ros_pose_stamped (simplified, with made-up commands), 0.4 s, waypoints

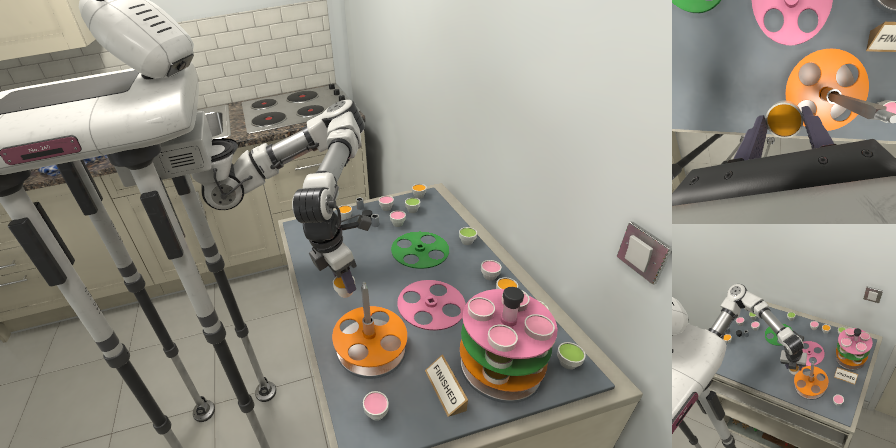R 478 -339 168, 19 6 -98, 26 -96 -1, 49. Base. Camera 372 -1018 808, 12 81 -58, 97 -23 -11
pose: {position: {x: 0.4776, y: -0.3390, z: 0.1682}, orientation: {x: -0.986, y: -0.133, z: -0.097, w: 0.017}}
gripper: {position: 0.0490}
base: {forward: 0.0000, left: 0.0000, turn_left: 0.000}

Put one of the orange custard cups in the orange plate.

pose: {position: {x: 0.4575, y: -0.4246, z: 0.1375}, orientation: {x: -0.986, y: -0.132, z: -0.096, w: 0.015}}
gripper: {position: 0.0393}
base: {forward: -0.0002, left: 0.0000, turn_left: 0.000}
